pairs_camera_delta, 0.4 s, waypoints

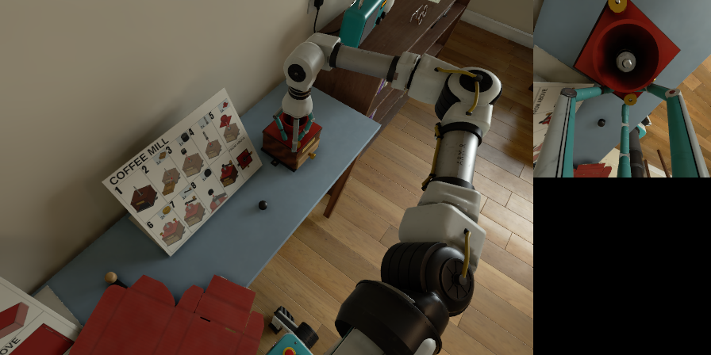R 79 -116 1011, -3 53 85, 84 47 -27, 37, tips 0 -22 199, 20 12 199, -22 21 200. Base. Camera 919, 3 -53 -85

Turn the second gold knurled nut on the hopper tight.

position x=+42 y=+24 z=-14 rotation rx=+0.7 ry=-9.7 rz=-16.1 grip=-4 thumb thumb_x=+0 thumb_y=-2 thumb_z=+0 index index_x=+0 index_y=-3 index_z=+0 middle middle_x=+2 middle_y=-10 middle_z=-1 | base forward=+0 left=+0 turn_left=+0.0
